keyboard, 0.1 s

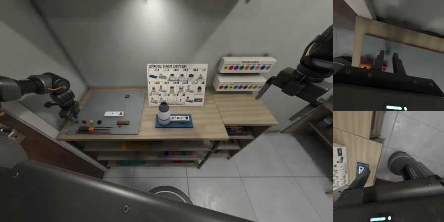R 396 299 281, 0 100 0, 52 0 -86, 110. L -597 587 438, -31 95 0, 0 0 100, 24. Base. Camera 640, 0 76 65, 100 0 0

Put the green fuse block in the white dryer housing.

L> f5 q1
